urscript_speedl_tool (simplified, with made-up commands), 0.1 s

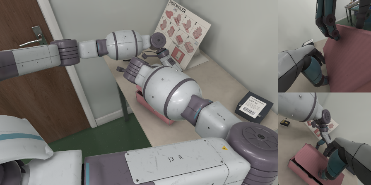R 34 695 691, 10 99 8, 61 -12 79, 64, tips 22 17 153, 30 99 154, 6 103 154. L 118 804 794, 1 99 -14, -75 10 65, 51, tips 21 -22 153, 29 -94 155, 6 -93 154. Base. Camera 864, -5 72 69, 100 7 0

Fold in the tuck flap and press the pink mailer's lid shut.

right: speedl(in_tool([0.000, 0.001, 0.017, -0.40, -0.05, -0.03]), a=5)
right: rq_move(212)
right: set_thumb([0.010, 0.124, -0.040])
right: set_index([0.000, -0.094, -0.021])
right: set_middle([0.000, -0.064, -0.012])
left: speedl(in_tool([0.000, 0.000, 0.000, 0.00, 0.00, 0.00]), a=5)
left: rq_move(145)
left: set_thumb([0.000, 0.000, 0.000])
left: set_index([0.000, 0.000, 0.000])
left: set_middle([0.000, 0.000, 0.000])
set_base([0.000, 0.000, 0.00])
